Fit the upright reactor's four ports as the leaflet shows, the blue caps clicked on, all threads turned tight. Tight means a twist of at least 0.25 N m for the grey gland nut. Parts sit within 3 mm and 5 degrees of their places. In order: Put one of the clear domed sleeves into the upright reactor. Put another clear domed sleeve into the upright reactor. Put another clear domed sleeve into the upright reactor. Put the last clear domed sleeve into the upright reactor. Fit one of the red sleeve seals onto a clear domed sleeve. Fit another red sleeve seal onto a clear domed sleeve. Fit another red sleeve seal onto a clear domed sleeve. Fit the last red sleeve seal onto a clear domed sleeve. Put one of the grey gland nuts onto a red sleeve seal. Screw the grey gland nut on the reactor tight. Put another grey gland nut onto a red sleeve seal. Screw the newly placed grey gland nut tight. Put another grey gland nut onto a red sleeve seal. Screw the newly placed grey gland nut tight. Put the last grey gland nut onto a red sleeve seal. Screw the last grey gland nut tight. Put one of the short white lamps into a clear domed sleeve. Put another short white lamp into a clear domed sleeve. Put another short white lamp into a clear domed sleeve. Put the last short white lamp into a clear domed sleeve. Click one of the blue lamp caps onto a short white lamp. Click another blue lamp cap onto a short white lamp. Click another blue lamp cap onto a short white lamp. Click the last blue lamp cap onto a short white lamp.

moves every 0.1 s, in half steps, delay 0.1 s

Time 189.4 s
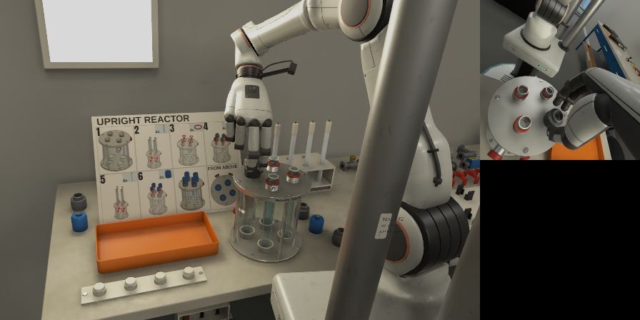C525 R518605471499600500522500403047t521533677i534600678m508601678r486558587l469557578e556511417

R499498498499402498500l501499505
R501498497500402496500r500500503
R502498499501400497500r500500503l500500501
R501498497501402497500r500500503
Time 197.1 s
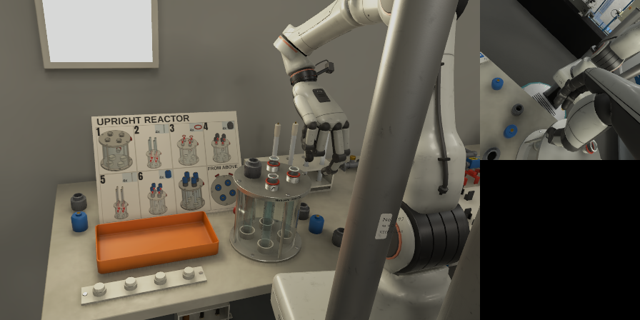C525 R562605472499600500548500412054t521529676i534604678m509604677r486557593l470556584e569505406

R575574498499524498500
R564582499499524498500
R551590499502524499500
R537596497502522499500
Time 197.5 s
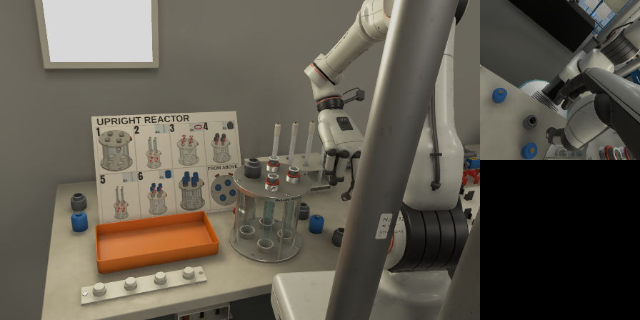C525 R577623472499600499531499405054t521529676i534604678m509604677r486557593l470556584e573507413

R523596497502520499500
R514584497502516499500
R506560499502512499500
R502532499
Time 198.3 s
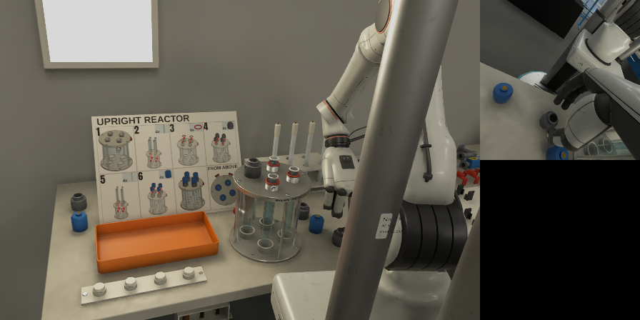C525 R582646472500600500514500401054t521529676i534604678m509604677r486557593l470556584e576514427

R499506498
R498518496
R498528496
R498534496
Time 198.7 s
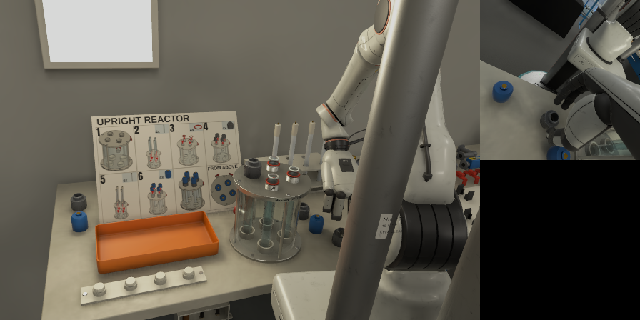C525 R582649472500600500514500401054t521529676i534604678m509604677r486557593l470556584e576514428

R500532496
R500526496
R501516497
hold
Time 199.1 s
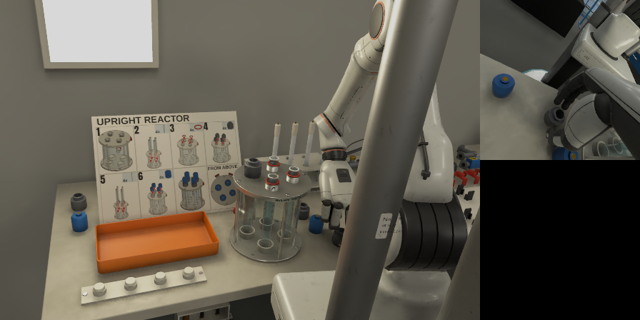C525 R581656471500600500514500401054t521529676i534604678m509604677r486557593l470556584e575517432

hold
Rt500503500i500497500m500498500
Rt500504500i500495500m500496500
Rt500504500i500495500
Rt500504500i500495500m500496500
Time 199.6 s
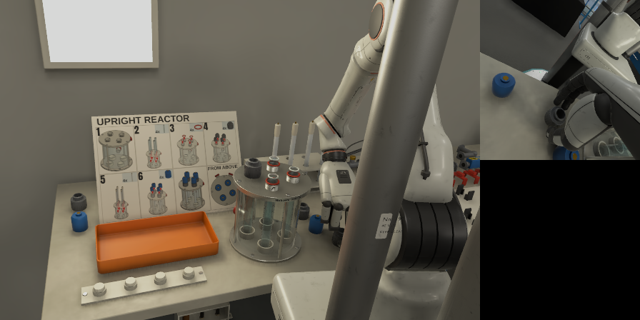C525 R581656471500600500514500401050t521531676i534601678m509602677r486557593l470556584e575517432

Rt500504500i500495500m500496500
Ri500495500m500496500
Rt500504500i500495500m500496500
Rt500504500i500495500m500496500
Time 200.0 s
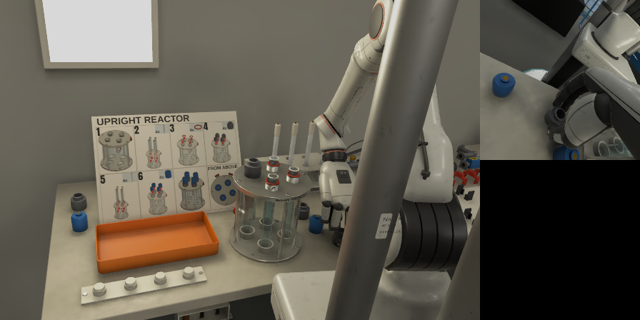C525 R581656471500600500514500401039t521535676i534594678m509596677r486557593l470556584e575517432

Rt500499500i500500499m500496500
Ri500501500m500496501
Rt500502500i500498500m500501500
Rt501514498i499493499m500497499r500500498l501500498
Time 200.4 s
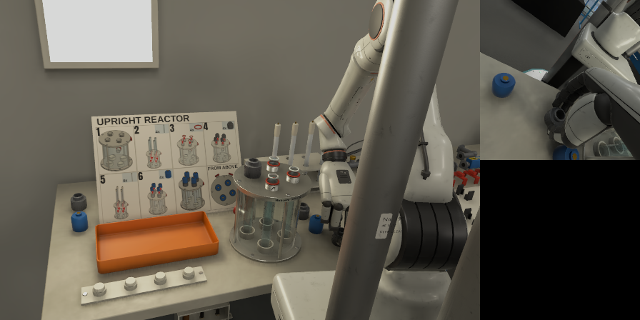C525 R581656471500600500514500401038t521534677i534594678m509592678r486557593l470556584e575517432

Rt502522495i499489497m500494497r500500496l501501496
Rt501513497i499493498m500495498r500500496
Rt502514497i499491498m500494498r500500496l501501496
Rt502516496i498490497m500493497r500500496l501501497
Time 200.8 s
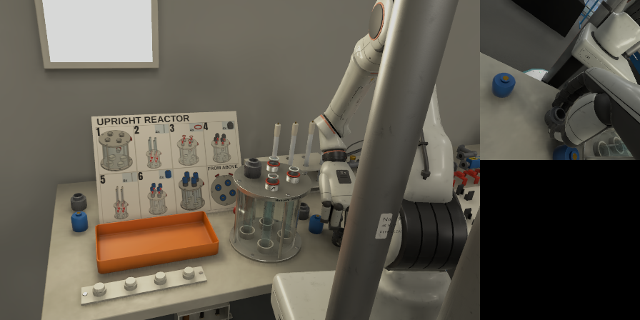C525 R581656471500600500514500401033t521538676i534593678m509593678r486557589l470556581e575517432

Rt502519495i498489497m500492497r500501496l501501497
Rt502520495i498488497m500491497r500501496l500501497
Rt502521495i498487497r500501496l500501497
Rm500491497r500501496l500501497
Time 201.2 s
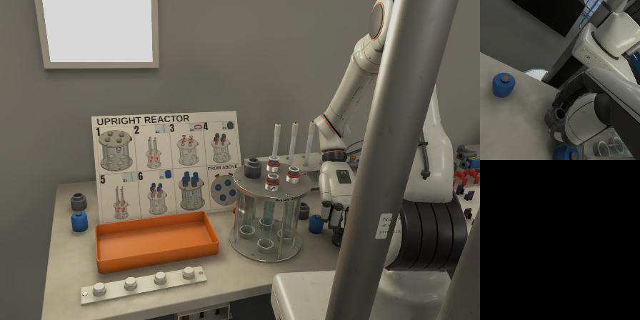C525 R581656471500600500514500401033t521538676i534592678m509592677r486558585l470558577e575517432

Rt503522494r500501496l500501497
R499498498t503523494i498487496m499490496r499501497
Rr499502498l500501498
R499500498t503524494i498486496
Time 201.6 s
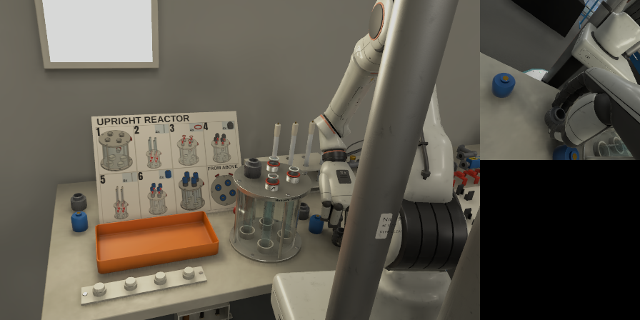C525 R581656471500600500514500401033t521538676i534592678m509592677r486559581l469559573e575517432

Rt504524493
Rt504525493
Rt504526493i497486496m500489497
R500486500500496500500m500489496
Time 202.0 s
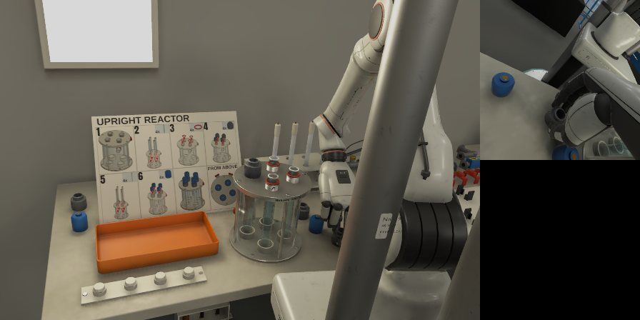C525 R581656471500600500514500401032t521538676i534592678m508592677r486560580l469560572e575517432

R500468500500492500500t504527492i497485495
R501444497500476500500
R501424497500454500500i498484495
R499408498500440500500
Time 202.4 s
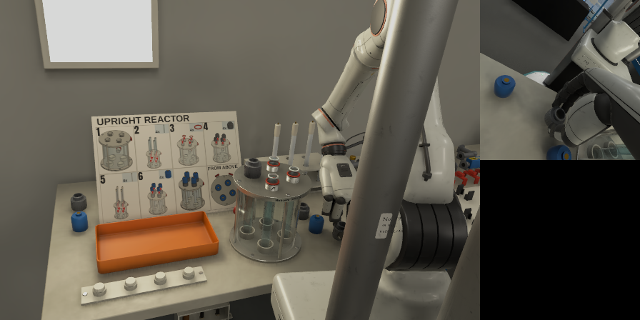C525 R581647471500600500528500404032t521538676i534592678m508591677r486560580l469560572e574512424

R499402498499434498500
R500398500499432498500
R500400500499432498500
R497400499499432498500
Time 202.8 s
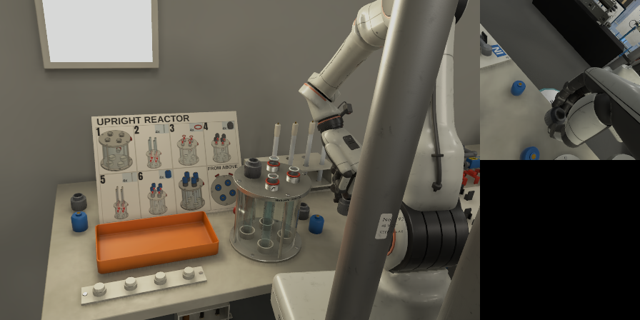C525 R581628471499600501566501425032t521538676i535592678m509591677r486561580l469560572e572505409

R493404495498432496500
R479412493499430498500
R463426489499432498500
R443444484501432497500
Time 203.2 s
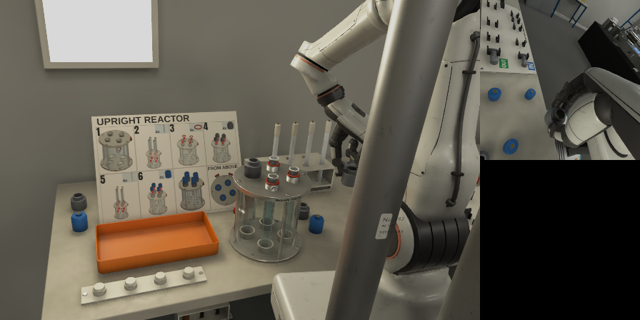C525 R579607471499600500595501469032t521538676i535592678m509591677r486561580l469560572e576500387

R425458479502432499500
R414464476500432500500
R410468476498432501500
R410470476498432501500
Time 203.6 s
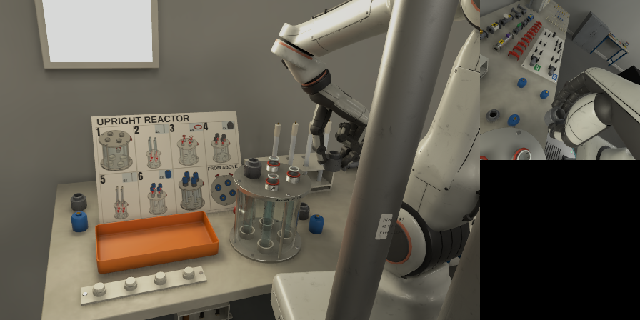C525 R563597466501600500598499521032t521538676i535591678m509591677r486561580l469560572e584501371

R409470474499432503500
R409472474500432504500
R410476476500430504500
R425492479497432504500
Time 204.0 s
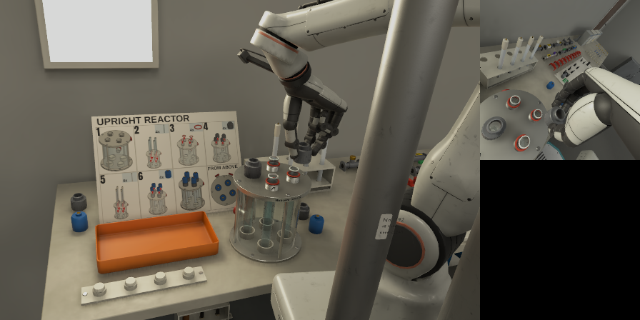C525 R543591461502600500574499567032t521538676i535591678m509591677r486561580l469560572e594503365

R445514485497436504500
R467530492500446504500
R484534495500460504500
R496524497500476504500
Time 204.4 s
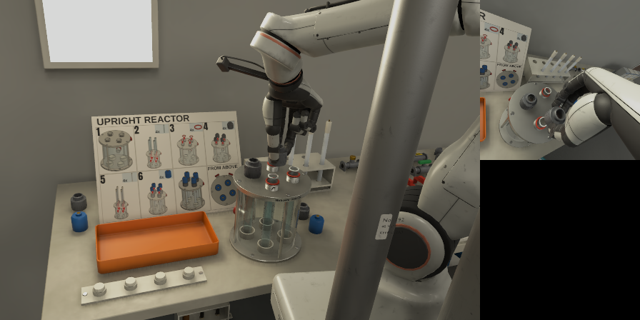C525 R530594457502600500531499595032t521538676i535591678m509591677r486561580l469560572e602506360

R502512499
hold
hold
hold
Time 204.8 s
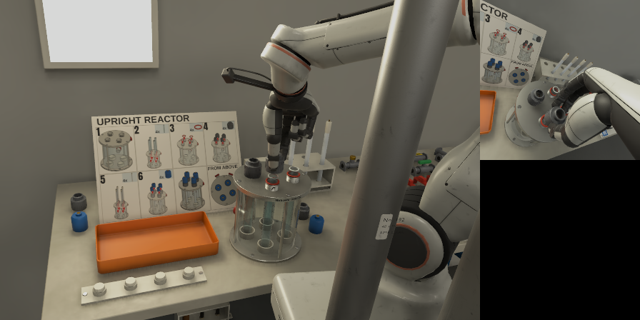C525 R530596457500600500524500597032t521538676i535591678m509591677r486561580l469560572e603506359

hold
R501500502
R502500504
hold
hold
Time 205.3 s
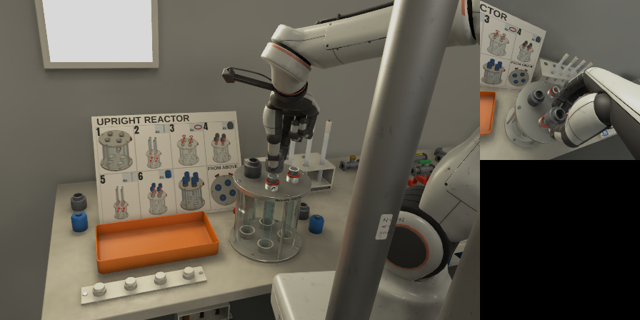C525 R530596457500600500524500597032t521538676i535591678m509591677r486561580l469560572e603506359

R500502500
R500514500
R503528501
R503532501
R502532499
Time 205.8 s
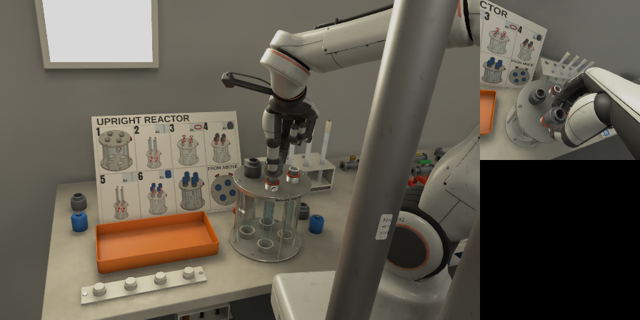C525 R530600457500600500525500597032t521538676i535591678m509591677r486561580l469560572e602506360

R500528500
R500524500
R502514499
hold
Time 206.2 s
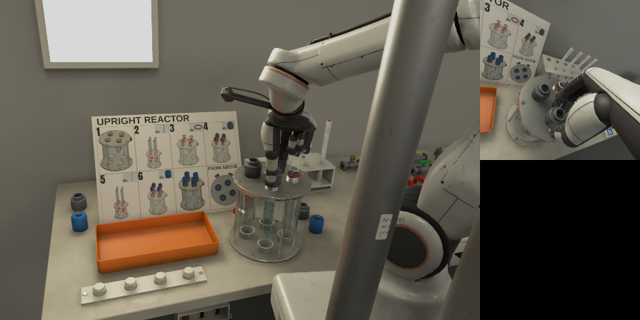C525 R530606457500600500524500597032t521538676i535592678m509592677r486561580l469560572e600505361

hold
hold
R500500500498542501500t505529491i496482494m500488495
R500500500498584501500t505530490m500487495
